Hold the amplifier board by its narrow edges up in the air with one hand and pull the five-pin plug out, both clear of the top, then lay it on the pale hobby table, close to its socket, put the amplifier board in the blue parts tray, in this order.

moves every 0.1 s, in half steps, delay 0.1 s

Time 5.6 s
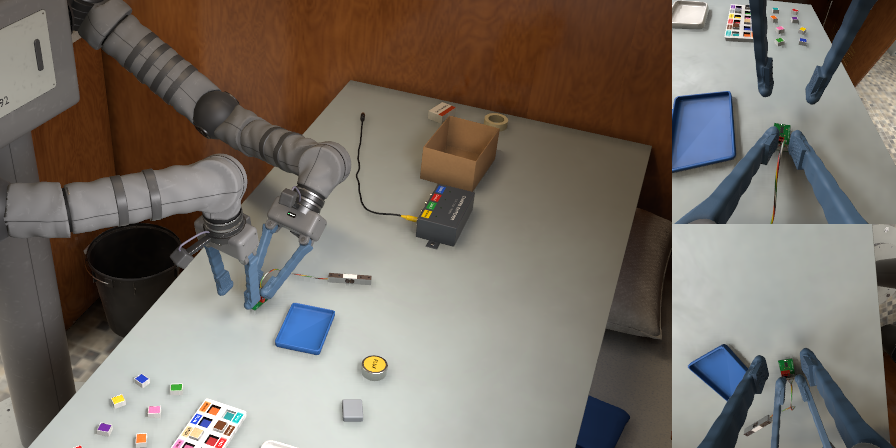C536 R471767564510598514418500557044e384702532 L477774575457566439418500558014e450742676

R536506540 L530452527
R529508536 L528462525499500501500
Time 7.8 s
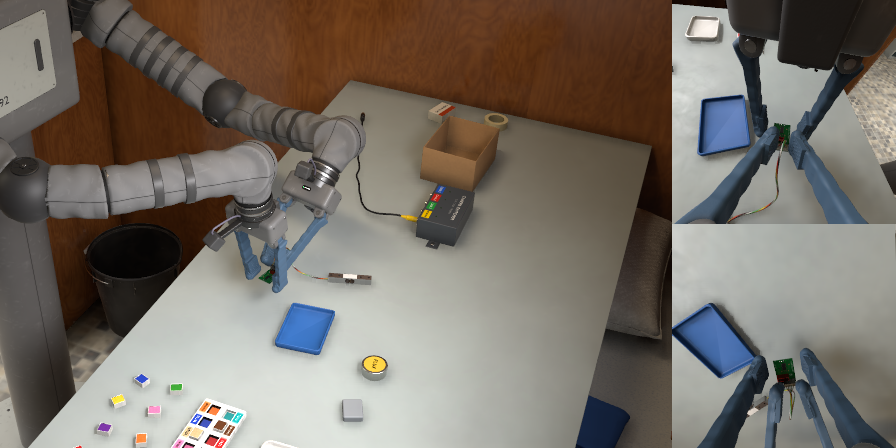C536 R481768576510598514418500557040e394702544 L483764580456565438418500558014e454737679

hold
hold
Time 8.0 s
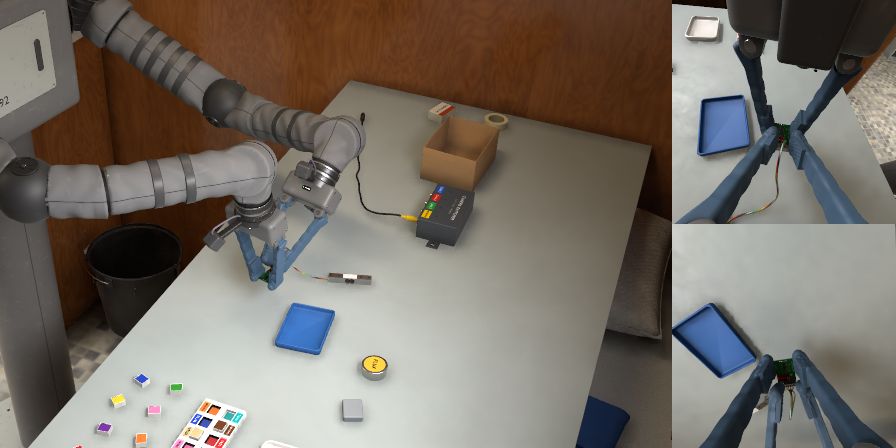C536 R481768576510598514418500557024e394702544 L483764580456565438418500558014e454736679

hold
L500498500501500501500
L500494500504500504500
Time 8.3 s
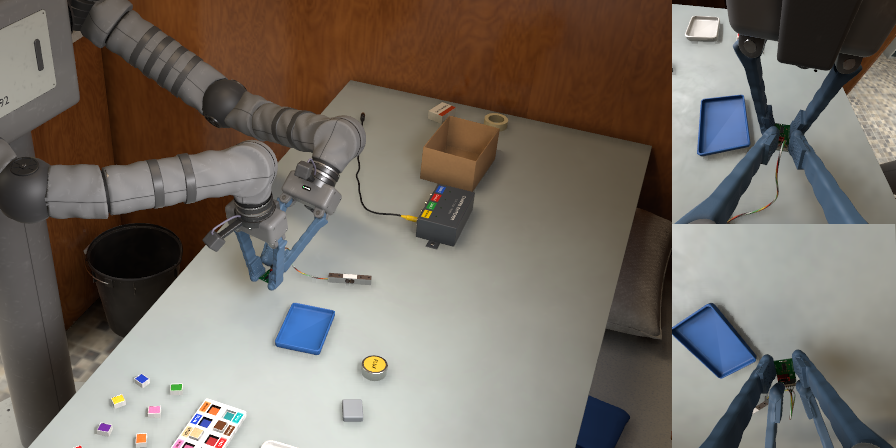C536 R481768576510598514418500557023e394702544 L483764580456565438418500558014e454736679

L501492499506500508500
R500502500 L501492499
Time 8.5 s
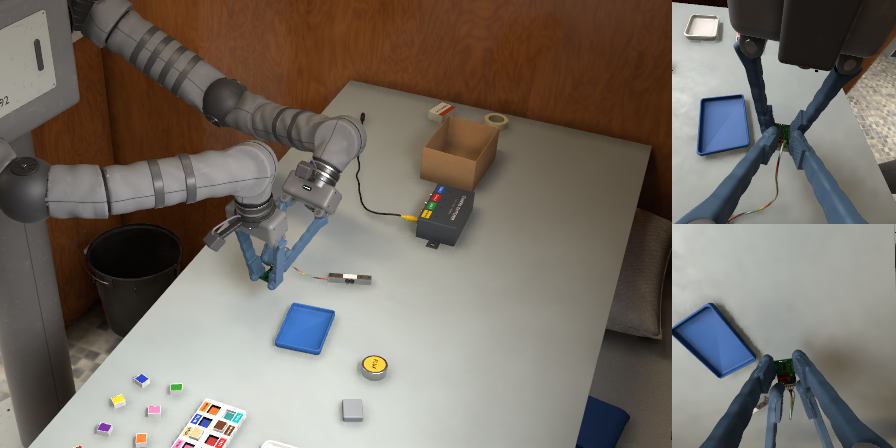C536 R481768576510598515418500557023e394702544 L483764580455566439418498558014e454736679

L500492497500500500500
L499494499494500492500
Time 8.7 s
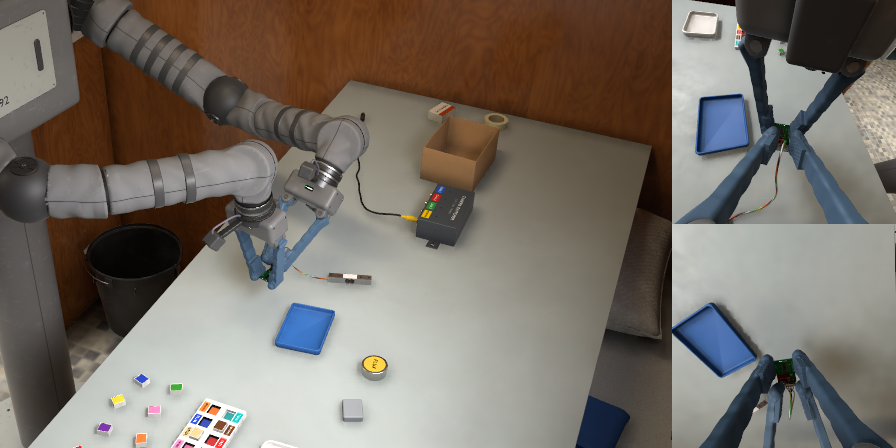C536 R481768576510598515418500557023e394702544 L483763580454566440418495558014e455734677

L499494499491500486500
L499494499489500485500
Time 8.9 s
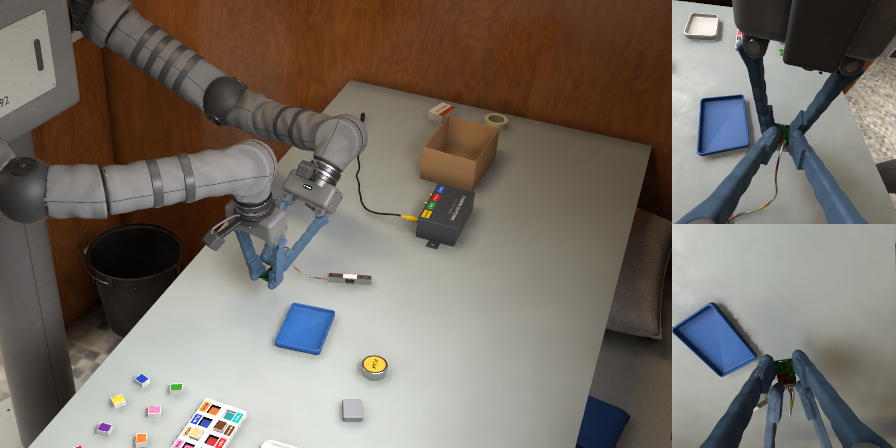C536 R481767575510598515418500557023e394702543 L483763580456566439418499558014e455735678

L500492500496500496500
L500492500502500507500
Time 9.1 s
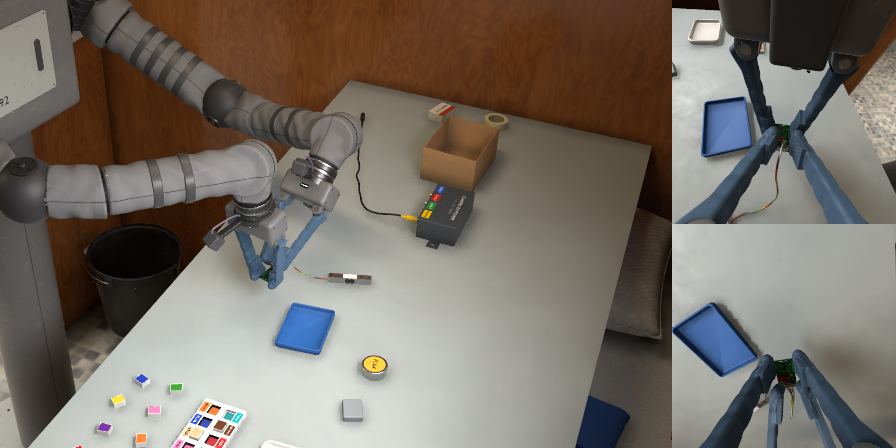C536 R481767575510598515418500557023e394702543 L483763580459566437418504558014e454737680

L501492499507500514500
L500494497509500514500
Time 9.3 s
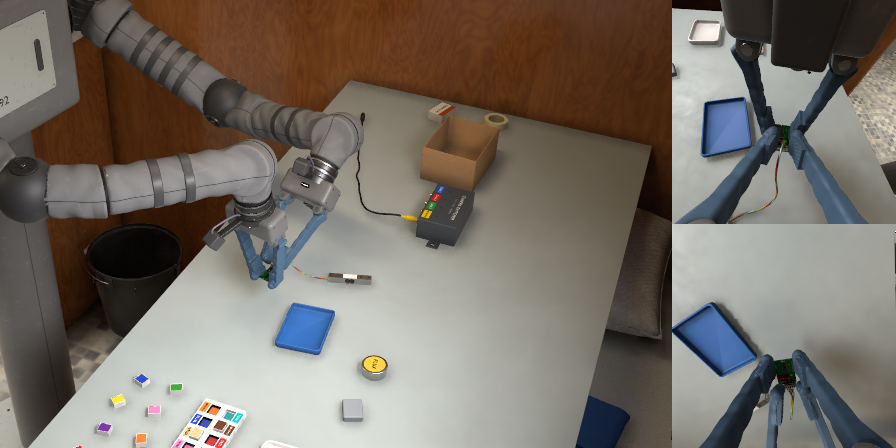C536 R481767576510598515418500557023e394702544 L483763580457566438418501558014e454737680

L499494499503500505500
L500494500497500495500
